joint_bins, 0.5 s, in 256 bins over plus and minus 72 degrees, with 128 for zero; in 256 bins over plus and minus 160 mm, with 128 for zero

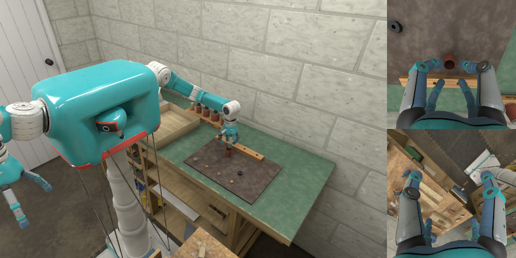R joints 85 105 -59 127 115 -101 -43, 289 -379 457, 2 -9 -100, 2 100 -9, 126, tips 0 -73 123, 72 0 123, 0 72 123, -72 0 123. L joints -8 53 3 111 53 -98 58, 290 514 99, 1 0 -100, -70 -72 -1, 44, tips 0 29 123, 29 0 123, 0 -29 123, -28 0 124. Torso joints 626. Base. Camera 824 -359 901, -55 61 -58, 75 66 -1

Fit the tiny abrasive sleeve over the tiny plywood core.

128 130 128 129 129 128 128 255 128 128 128 128 128 128 128 128 128 128 128 128 127 128 129 129 128 128 128 89 128 128 128 128 128 128 128 128 128 128 128 128 128 126 128 128
